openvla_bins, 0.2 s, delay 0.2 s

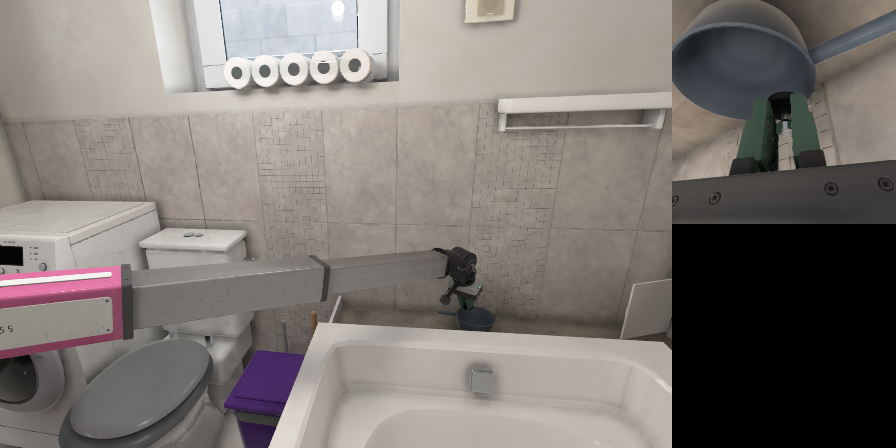R 441 263 1213, 27 82 51, -73 -17 66, 15. Camera 754, -4 -95 -31

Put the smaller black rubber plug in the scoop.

132 129 125 130 132 130 0
